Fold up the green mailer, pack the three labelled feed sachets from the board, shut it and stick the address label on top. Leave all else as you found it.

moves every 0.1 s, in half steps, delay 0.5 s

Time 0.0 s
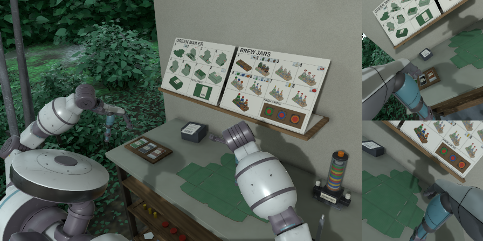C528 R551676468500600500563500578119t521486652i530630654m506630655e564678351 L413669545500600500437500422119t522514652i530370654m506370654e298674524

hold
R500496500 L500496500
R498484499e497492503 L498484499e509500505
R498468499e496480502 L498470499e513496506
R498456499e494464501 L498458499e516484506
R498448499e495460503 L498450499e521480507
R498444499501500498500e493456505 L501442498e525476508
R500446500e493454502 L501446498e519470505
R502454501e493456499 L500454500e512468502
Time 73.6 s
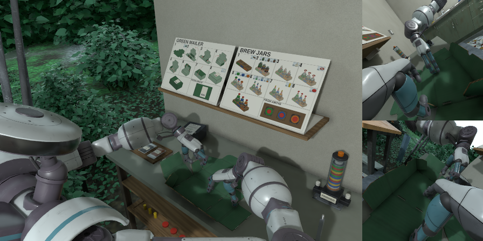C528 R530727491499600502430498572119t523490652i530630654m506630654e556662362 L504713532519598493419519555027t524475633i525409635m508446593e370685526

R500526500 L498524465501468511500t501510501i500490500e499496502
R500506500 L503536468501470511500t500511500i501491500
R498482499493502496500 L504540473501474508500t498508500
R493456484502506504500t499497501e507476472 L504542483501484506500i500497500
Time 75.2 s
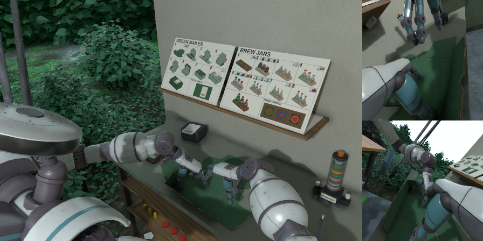C528 R524702476483596524444470577119t522486652i530630654m506631654e556657333 L497727511499600501400499507070t521503653i521381654m508446593e361688525

L500536503
Lt501499500
R505506507 Lt501498500
R506508508 Li501497500
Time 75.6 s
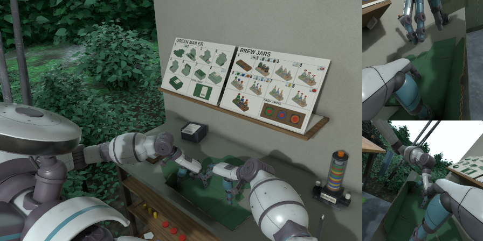C528 R524702476482595525444470577119t522486652i530630654m506631655e556657332 L497727511500600500400500507070t521504653i521382655m508446593e360688525

hold
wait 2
Rm500498500
Ri498500500m500482500 Lt500497501
Ri495500500m501443481
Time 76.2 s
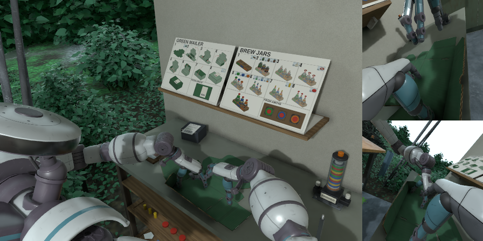C528 R524703476482595525444470577119t522486652i530630654m506631655e556657333 L497727511500600500400500507070t521504653i521382655m508446593e360688525

Ri493500499m502434457 Li501496500
Ri494500499m502451444 Li501496499
Rm502480459
hold
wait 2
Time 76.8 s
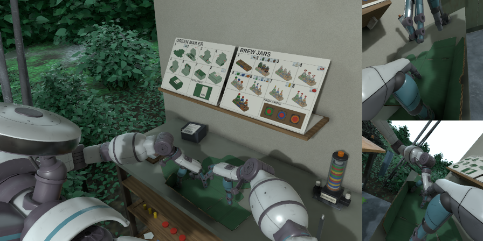C528 R524703476482595525444470577102t522486652i526629653m506587645e556657333 L497727511500600500400500507070t521504653i521382655m508446593e360688525

hold
hold
R496504502503502503500t500506501i500491502
R488506498505502504500t500510501i500488502 Lt500497500
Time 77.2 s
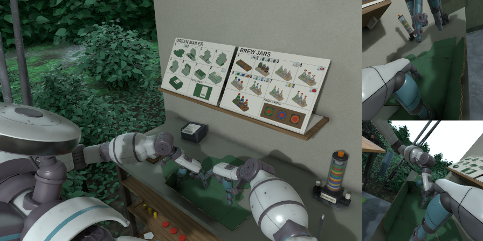C528 R524703476482595525444470577085t522486652i522629652m508554594e556657333 L497727511500600500400500507070t521504653i522381655m508446593e361688525

R485508496505504504500t500512501i500486502
R484508497505504504500t500511500i500489500
R484506497506504505500t500510500i500489500
R483506499506504505500t500510500i500490498 Li500497500
R486508499506504505500t500509499i500490492
R486508499505502504500t500510494i501490487
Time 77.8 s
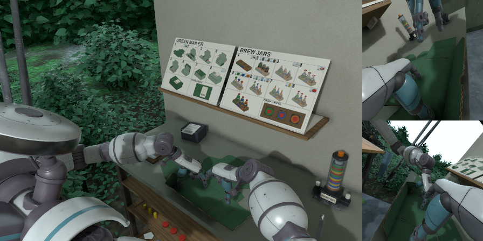C528 R523703476482595526445468577075t522492653i522621654m508554593e556658331 L497727511500600500400500507070t521504653i522381655m508446593e361688525

R486506499505504504500t501511487i502491484
R486506499505504504500t502511483i502496492
R484508497506504505500t501505489i501496494 Li500496499
R486508499506504505500t501505493
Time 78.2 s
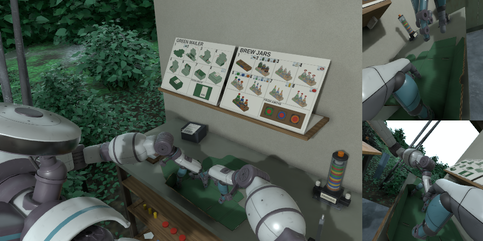C528 R519703475480593531449463577054t522506653i522606654m508554593e555658328 L497727511500600500400500507070t521504653i521381655m508446593e360688525

R486506499505504504500t500502499i500498499m500500499
R485506496505502504500t501509496i501492497m500500497 Li501496498
R482512490506498505500t500500499i500499500m500501500
R477516481506494505500t500500499i500498499 Lt501496501
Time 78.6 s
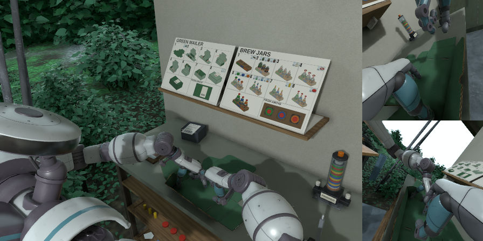C528 R514704474479591535451459577033t523521641i524593638m508554593e554659325 L497727511500600500400500507070t521504653i521381655m508446593e360688525

R476518475506492505500i500504501m500500501
R475522471506490505500e490510471 Li501497500
R476532472508490506500i500502501
R481548476508490506500
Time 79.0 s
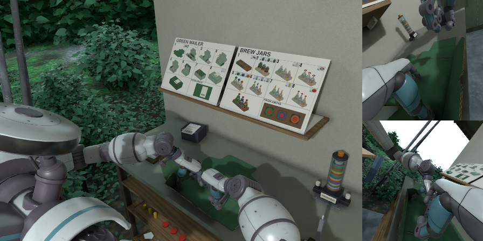C528 R511704473477589539455455577025t524526634i525589635m508554592e553660322 L497727511500600500400500507070t521504653i521381655m508446593e360688525

R487576484509494508500
R497590495509498508500 Li500498500
R515556510505500507500e489540504 Lt500496501i500498501
R535506524e503510515
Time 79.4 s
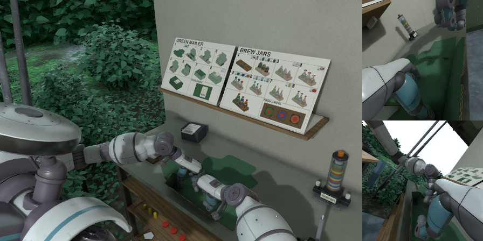C528 R505707467472586542452450572025t524526633i525590635m508554593e551663317 L497727511500600500400500507071t521504653i521380654m508446593e361688525

R544476534500498500500e510496526
R543478538e510498535 Lt500497501
R537484549497498497500 Lt500493501i500504501m500500498
R525492557494498498500 Lt501487501i501512501m500501496
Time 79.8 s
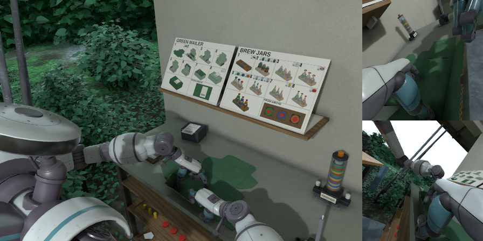C528 R501719463467582546452443566026t524526633i525590635m508554593e548672313 L497727511500600500400500507070t521504653i521380654m508446593e361688525

R510498563494498498500 Lt501479502i502519502
R497506563494498498500 Lt501476502i502522502m500500496
R483514558488496495500t499500499 Lt501480501i502519502m500500496
R471520554482494493500e518480575 Lt501486501i501515502m500500496
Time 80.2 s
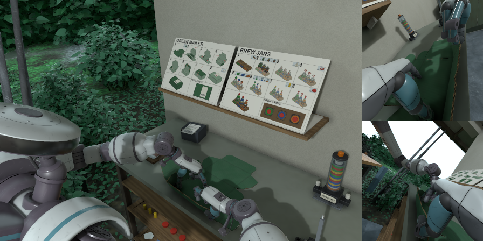C528 R508717469465581547452442565026t524526634i525590635m508554593e549673318 L497727511500600500400500507069t521503654i521381655m508446593e361688525

R462524546476494491500t499500499 Lt501490500i501513501m500500496
R458530535475496492500 Lt501494500i501510501m500500496
R455534523480496496500 Lt500498500i501507501m500500496
R464530509487496500500 Lt500501500i501505500m500500496
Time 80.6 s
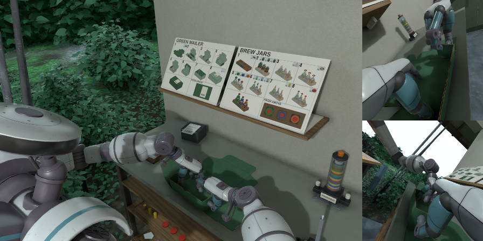C528 R510716480466583543450445566026t525526634i525590635m508554593e551675330 L498727511500600501400500507063t521498654i521384656m508446589e361688525

R508500494503492503500t501501501 Lt500504500i501503500m500499497
R558470486519490502500e495512462 Lt500505500i501502500m500498499
R592474493517494498500e497504469 Lt500506499i500501500m500499502
R598494503504500493500 Lt500507499m500500504
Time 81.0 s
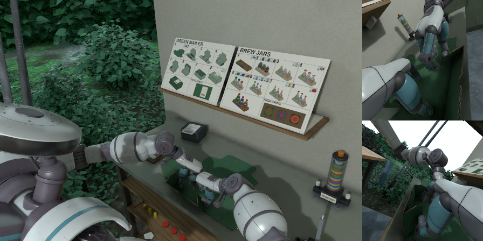C528 R502721488469590529444458571026t523526632i525590635m508554593e554671346 L498727511499600500400499507058t521493655i521384656m509446583e362687525

R595510501495502488500t500499500 Lt500507499i500499500m500501505
R591512484490502487500 Lt501508499m500501505
R583516459487502484500e508468475 Lm500500504
R577516442483502483500e508460462 Lt500504500m500500504
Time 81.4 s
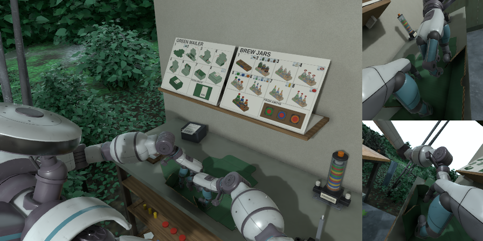C528 R502721487467590528441457568026t524526633i525590635m508554593e554672346 L498727511499600500400499507059t522493655i521384655m509445579e362687525

R570518434481500485500e506462461
R569520432481500485500e503466461 Li501500500m500500502
R569520432480500483500e502470463 Lt500502500m500500502
R565520437481500485500e501474470
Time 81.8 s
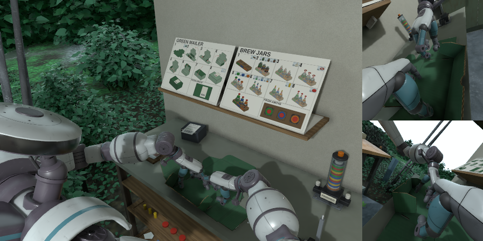C528 R521721486474592528438462568026t524526633i525590635m508554593e554670344 L498727511499600500400499507063t521498654i521383655m509446585e362687525

R543528460486500491500
R519536487
R503538503
R503530505
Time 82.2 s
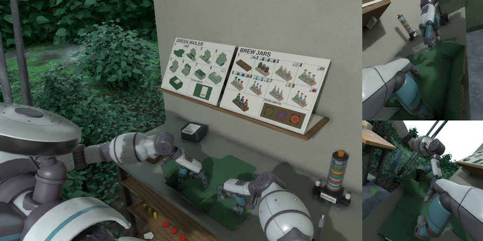C528 R537724472485597518435477572026t524526633i525590635m508554593e555663336 L498727511500600500400500507066t521501654i521382655m508446589e361688525

R502518504
Lm500500501
hold
hold
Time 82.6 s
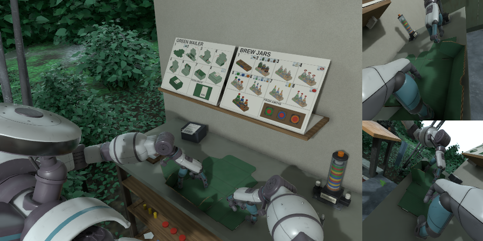C528 R546729462492599509434488574026t524526633i525590635m508554593e555660332 L498727511500600501400500507066t521501654i521382655m508446590e361688525

R502510504
R503514503t500500501
hold
R502514504
